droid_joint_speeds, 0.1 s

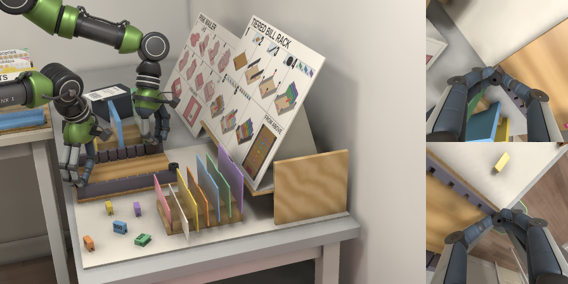R joints -27 -6 90 11 -59 155, 394 -50 63, -15 -17 -97, -64 -74 23, 13, tips 0 -15 144, 12 14 146, -12 15 146. L joints -9 35 33 23 -84 51, 609 117 61, 15 16 -98, -66 -72 -22, 12, tips 0 15 144, 12 -13 146, -12 -16 147. Torso joints 805. Base. Camera 352 -1324 691, 25 88 -41, 95 -29 -5

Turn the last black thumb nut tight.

[0.00, 0.00, 0.00, 0.00, 0.00, 0.00, 1.00, 0.000, 0.000, 0.000, 0.000, 0.000, 0.000, 0.000, 0.000, 0.000, 0.00, 0.00, 0.00, 0.00, 0.00, 0.00, 1.00, 0.000, 0.000, 0.000, 0.000, 0.000, 0.000, 0.000, 0.000, 0.000, 0.000, 0.000, 0.000, 0.00]
